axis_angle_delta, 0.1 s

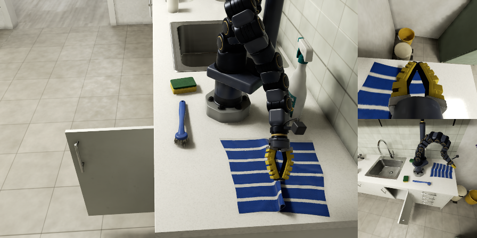R 286 346 1045, 61 46 -65, 67 -73 11, 0. Camera 879 548 1680, -58 -52 -62, -66 75 -1

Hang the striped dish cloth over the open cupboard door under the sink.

position: 0.0 0.0 0.0; rotation: 0.71 -0.66 -0.25 0.1; gripper: 4.0
